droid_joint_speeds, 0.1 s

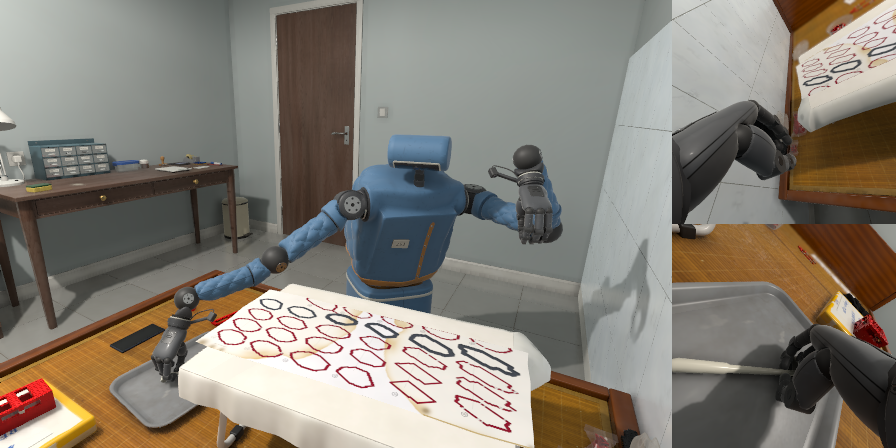R joints 42 54 51 30 44 -55 -47, 447 -843 4, 0 0 -100, 85 -53 0, 0, tips 16 35 107, 24 53 109, 6 44 63, -13 42 57. L joints 107 15 -36 99 51 -116 35, 670 90 434, 0 0 -100, -94 34 0, 15, tips 17 -31 123, 25 -62 124, 6 -63 124, -14 -63 121. Torso joints 20. Camera 1436 -623 732, -93 24 -28, 25 97 1

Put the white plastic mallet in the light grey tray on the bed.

[0.00, 0.00, 0.00, 0.00, 0.00, 0.00, 0.00, 0.99, -0.010, -0.031, 0.011, 0.000, 0.030, 0.011, 0.000, -0.018, -0.001, 0.000, 0.000, 0.000, 0.00, 0.00, 0.00, 0.00, 0.00, 0.00, 0.00, 0.84, 0.000, 0.000, 0.000, 0.000, 0.000, 0.000, 0.000, 0.000, 0.000, 0.000, 0.000, 0.000, 0.000]
